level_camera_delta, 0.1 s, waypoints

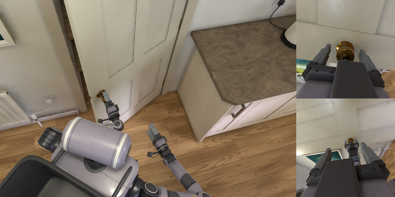R 134 1320 496, -52 -1 85, -1 100 0, 94. L -148 1348 707, -45 -1 89, -3 100 -1, 92. Camera 2166, 8 88 47, 100 -9 0

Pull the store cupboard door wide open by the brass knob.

R489501506499500500500 L487503484500501498502
